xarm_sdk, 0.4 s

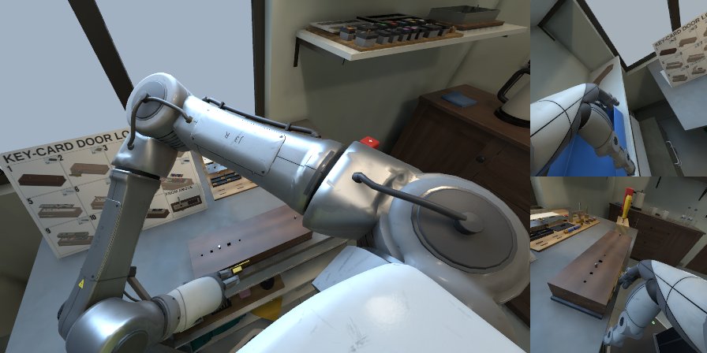R 323 -40 40, 33 -9 -94, -28 -96 -1, 92, tips 10 -3 133, 24 105 135, 7 105 136, -11 43 71. L 405 514 386, 0 0 -100, -100 0 0, 104, tips 9 10 133, 25 -112 135, 7 -113 135, -11 -113 131. Base. Head -39 46. Camera 115 -47 580, 54 -44 -72, -63 -78 0
right.set_servo_cartesian([323.2, -40.3, 39.9, -179.4, -19.8, -16.7])
right.set_gripper_position(751)
right.move_thumb(9.9, -3.0, 133.4)
right.move_index(24.5, 105.0, 135.3)
right.move_middle(7.0, 104.7, 135.6)
right.move_ring(-10.5, 43.4, 71.1)
left.set_servo_cartesian([404.7, 514.2, 386.3, 179.9, -0.1, -90.0])
left.set_gripper_position(850)
left.move_thumb(8.8, 9.9, 133.1)
left.move_index(24.9, -112.5, 134.8)
left.move_middle(6.5, -112.6, 135.3)
left.move_ring(-11.4, -113.3, 131.3)
base.move(0.0, 0.0, 0.0)
head.move(-38.9, 45.8)

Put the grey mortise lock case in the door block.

right.set_servo_cartesian([315.5, -38.6, 41.5, -179.4, -19.9, -16.3])
right.move_thumb(9.8, -3.3, 133.4)
right.move_index(26.1, 104.1, 135.3)
right.move_middle(7.1, 105.2, 135.6)
right.move_ring(-10.5, 43.4, 71.2)
left.set_servo_cartesian([405.3, 514.1, 386.2, 179.9, -0.1, -90.0])
base.move(0.0, -0.1, 0.0)
